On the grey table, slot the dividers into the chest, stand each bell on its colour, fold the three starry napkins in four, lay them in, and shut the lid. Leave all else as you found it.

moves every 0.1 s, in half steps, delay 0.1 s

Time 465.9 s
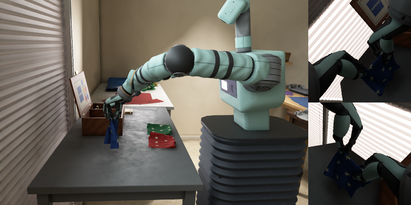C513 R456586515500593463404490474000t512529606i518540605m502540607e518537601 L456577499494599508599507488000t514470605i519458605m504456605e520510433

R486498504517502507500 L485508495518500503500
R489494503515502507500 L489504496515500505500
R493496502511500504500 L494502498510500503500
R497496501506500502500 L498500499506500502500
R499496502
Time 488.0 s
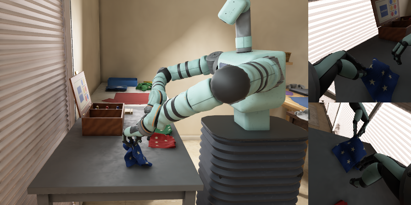C513 R491601503506598479421492439035t513515605i518563605m503563605e518543598 L481590467499589545599506490000t513470605i519458605m504456605e545517393

R500478515475520492500 L498458508485500500500
R500480515477520493500 L498458508489500501500
R500482515478520491500 L498458508489500501500
R500482515478518491500 L498458508487500500500
R500482515477518493500 L498458508488500498500
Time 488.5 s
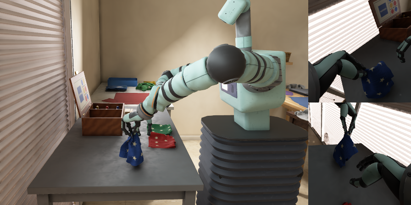C513 R491596506508590457410488457035t513515605i518563605m503563605e525548607 L480579468499594534599505489000t513470605i519458605m504456605e543506396

R500482513475520492500 L498458508490500499500
R499482510476520490500e524520518 L498458508489500501500
R497480510478518491500 L498456508489500501500
R497478510475516492500 L496458507487500500500e493458523
R493474510472508496500 L496460507487500500500
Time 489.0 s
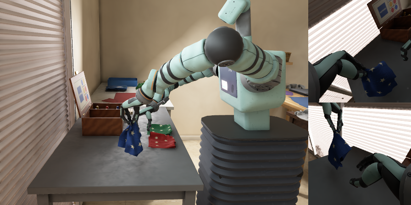C513 R490591509506579438404488475035t513515605i518563605m503563605e531553612 L479569470499597525599503489000t513470605i519458605m504456605e542498399

R488470513469502499500 L498458508489500501500
R486470510467500498500 L498456508490500499500
R486472506469500499500 L498458508490500499500
R486476504471500497500 L498464508489500501500
R489480503475500499500 L499470504491500501500
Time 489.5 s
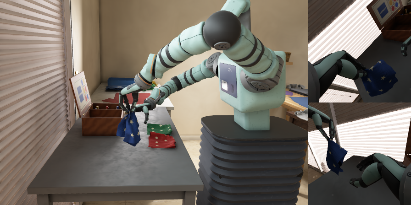C513 R486582511507555417403484482035t513515605i518563605m503563605e538557617 L477558472499599514599502488000t513470605i519458605m504456605e541487406

R494486500484500499500 L499476502494500500500
R496490499490500499500 L499484502
L502492501
R502496501
hold
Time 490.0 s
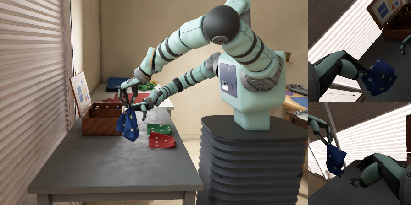C513 R484580510507547412403483483035t513515605i518563605m503563605e539559617 L477555472499599511599502488000t513470605i519458605m504456605e541485407

hold
hold
hold
hold
hold
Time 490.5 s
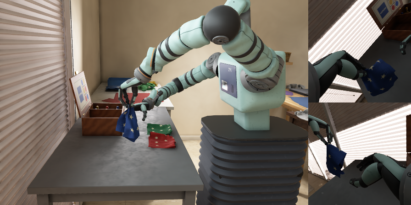C513 R484580511507547412403483483035t513515605i518563605m503563605e539559617 L477555472499599511599502488000t513470605i519458605m504456605e541485407

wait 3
R501496498
L503498499
hold
L503496499
L503496499
hold
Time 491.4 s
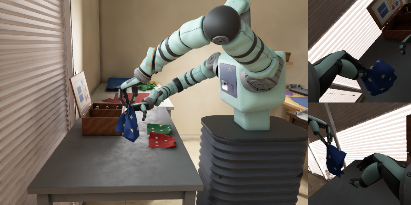C513 R484580510507547412403483483035t513515605i518563605m503563605e539559617 L477555472499599511599502488000t513470605i519458605m504456605e542485407

hold
hold
hold
R504502495494502498500t500504500i500497500m500496500
R504506489487504496500t500505500i500496500m500495500
R506510481481506492500t500505500i500496500m500495500
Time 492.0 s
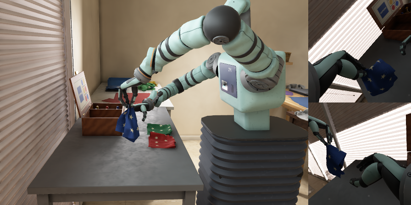C513 R484581509507543410402484485030t513518605i518561605m503560605e541562616 L477555472499599511599502488000t513470605i519458605m504456605e542485407

R508514475478508491500t500505500i500496500m500495500
R506516473476508490500t500504500i500496500m500496500
R506518473474508490500t500501500i500498500m500499500
R506518473474508490500t500505499i500497500m500498499
R506518473474508490500t500502500i500499500m500499500
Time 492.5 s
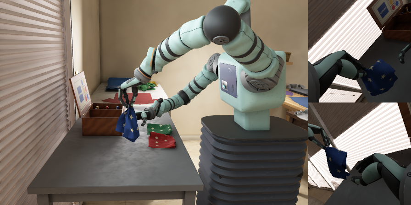C513 R485586501503520402400492495020t513523604i518556605m504556605e550579605 L477555471499599511599502488000t513470605i519458605m504456605e542485407

R506516473472510489500t500505499i500498500m500498500
R506514475474510490500t501510497i500493498m500496499
R504512472481506494500t500499500i500499500m499500500
R505508470489504496500m500501500
R504502468494502498500i500503501
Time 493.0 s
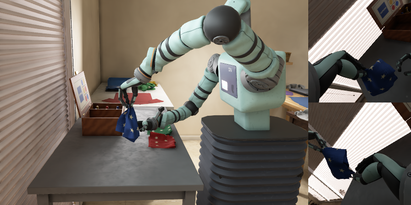C513 R486589493498500400400499502014t513527604i518553605m503554605e559590591 L477555471499599511599502488000t513470605i519458605m504456605e542485407

R502498467
R502496467
R501494469
R501488477
R500484485
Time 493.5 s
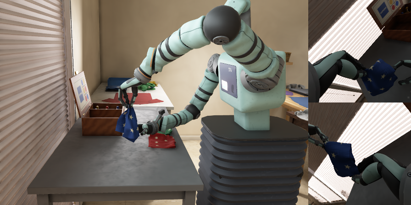C513 R486589485497499400400500503017t513525604i518554605m504554605e558592583 L477555471499599511599502488000t513470605i519458605m504456605e542485407

R500482494
R500486500
R502492501
hold
hold
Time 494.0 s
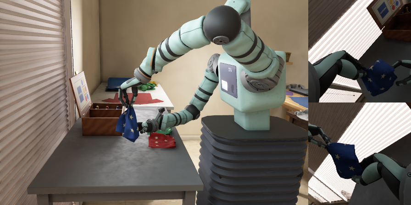C513 R486586484497499400400499503017t513525604i518554605m504554605e558591582 L477555471499599511599502488000t513470605i519458605m504456605e542485407

hold
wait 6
Rt500504500i500496500m500495500
hold
Rt500504500i500495500m500495500
Rt500504500i500495500m500495500
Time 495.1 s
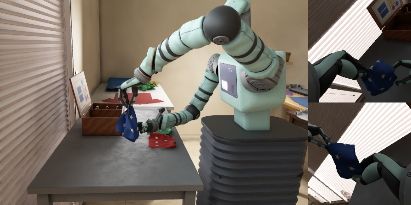C513 R486586484497499400400499503012t513527604i518551605m504551605e558591582 L477555471499599511599502488000t513470605i519458605m504456605e542485407

Ri500495500m500495500
Rt500504500i500495500m500495500
Rt500504500i500495500m500495500
Rt500504500i500495499m500495500
Rt500504500i500494499m500495500
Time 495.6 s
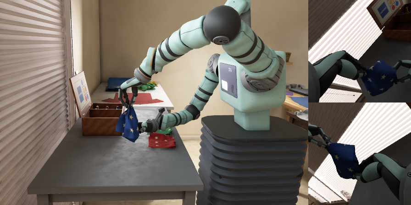C513 R486586484497499400400499503000t513532604i518545606m504544605e558591582 L477555471499599511599502488000t513470605i519458605m504456605e542485407

Rt500505500m500495500
Rt500506500
Rt500507498m500497499
Rt501516494i498490496m501494496
Rt502522490i498485493m501492495
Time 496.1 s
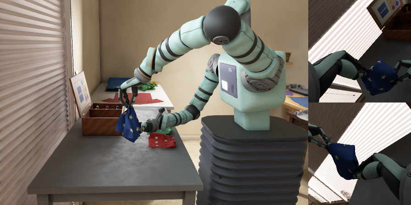C513 R486586484497499400400499503000t513533606i518543606m503540606e558591582 L477555471499599511599502488000t513470605i519458605m504456605e542485407

Rt502523490i498485493m501492495
hold
hold
hold
hold
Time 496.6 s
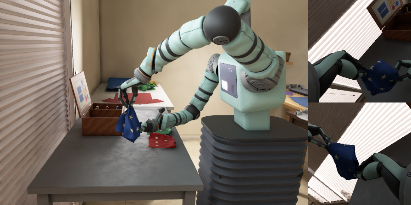C513 R486586484497499400400499503000t512535605i517541605m502538605e558591582 L477555471499599511599502488000t513470605i519458605m504456605e542485407

hold
hold
hold
hold
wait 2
R505492510506498502500 L503500505
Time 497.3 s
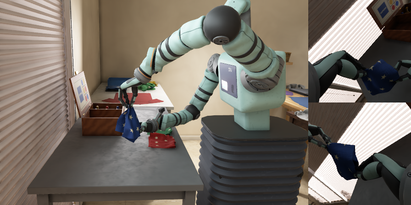C513 R486586484497499400400499503000t512535605i518541605m502538605e558591582 L477555471499599511599502488000t513470605i519458605m504456605e542485407

R509486519511496505500 L503502511
R512482529518494510500 L505504518
R514478536524492512500 L506508521
R515476538525490514500e462454570 L506508523
R515474538525490514500 L507508525
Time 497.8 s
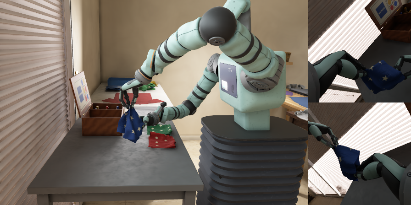C513 R488583491502515401400492497000t512536605i518541605m502538605e554587592 L478557475499599511599502488000t513470605i519458605m504456605e540486409

R515470538527490515500 L507506519505502504500
R516466536527490515500 L506502514510504507500
R516464530528494511500 L507498511512504508500
R514462523529498509500 L507498511512504508500
R512462516531502509500m502494497 L507498511514504509500
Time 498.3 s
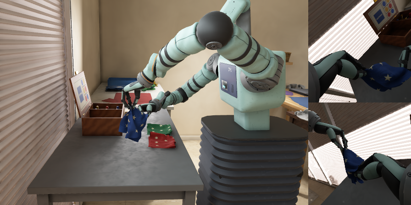C513 R492576501505541409403482487000t513537604i518542606m502537605e545572609 L479558480495598518599508486000t513470605i519458605m504456605e538489409

R510460516531504509500 L507498511515504507500
R510458516531504508500 L508496509513504506500
R512456514531504508500 L508494509512504508500
R510454514529504509500e458440502 L506494506515504507500
R509450511531504509500 L505494504515504505500
